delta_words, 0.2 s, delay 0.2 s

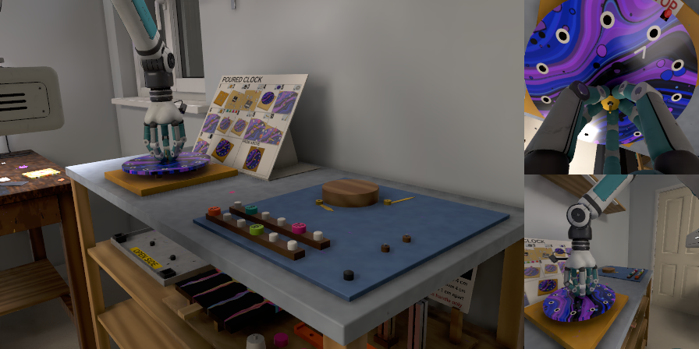R -271 231 1183, 0 100 0, 23 0 -97, 20, tips 0 -18 147, 16 -6 146, 10 14 146, -10 17 147, -20 -6 145. Base. Camera 295, -1 24 97, 100 4 0

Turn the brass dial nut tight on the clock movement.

R left 2 up 1 near 1 ccw 12 open 3t500499500i502500500m500501500r498502499l498500499 B500500500
